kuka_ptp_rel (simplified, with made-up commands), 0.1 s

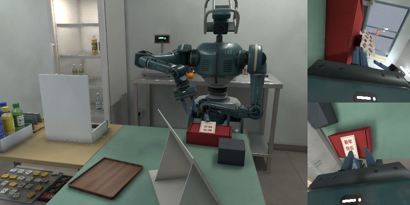R joints 93 38 -99 100 102 -67 57, 460 -84 166, -2 33 -94, 3 -94 -33, 34. L joints 15 5 -80 102 114 98 -11, 378 -9 87, 95 25 -16, 17 1 99, 0. Torso joints 412. Base. Camera 1738 147 559, -91 -31 -26, -32 95 -1

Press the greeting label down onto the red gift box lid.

R: PTP_REL {A1 0.01, A2 -1.63, A3 -0.49, A4 -0.73, A5 -0.83, A6 -0.25, A7 1.08}
L: PTP_REL {A1 0.03, A2 -0.20, A3 0.07, A4 -0.22, A5 0.03, A6 -0.07, A7 0.00}
L: GRIP(0.4)
